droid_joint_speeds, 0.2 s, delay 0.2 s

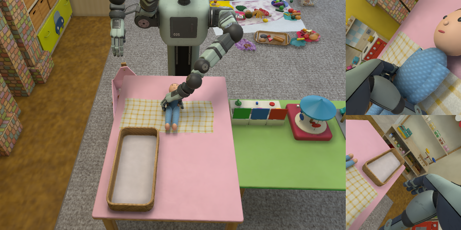R joints 164 -19 -46 93 -59 -33 20, 501 -257 333, 0 0 -100, 100 0 0, 81, tips 13 -10 103, 18 89 104, 3 90 105, -11 90 102. L joints 109 7 54 68 21 -41 -93, 550 -47 30, 0 0 -100, 2 100 0, 75, tips 11 8 104, 17 -84 106, 3 -75 105, -10 -75 102. Torso joints 544. Base. Camera 1563 3 1057, -68 -3 -73, -4 100 -1

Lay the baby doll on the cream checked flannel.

[0.00, 0.00, 0.00, 0.00, 0.00, 0.00, 0.00, 0.00, 0.000, 0.000, 0.000, 0.000, 0.000, 0.000, 0.000, 0.000, 0.000, 0.000, 0.000, 0.000, 0.00, 0.00, 0.00, -0.01, 0.00, 0.00, 0.00, 0.25, 0.000, 0.000, 0.000, 0.000, 0.000, 0.000, 0.000, 0.000, 0.000, 0.000, 0.000, 0.000, 0.000, 0.000, 0.000, 0.00]
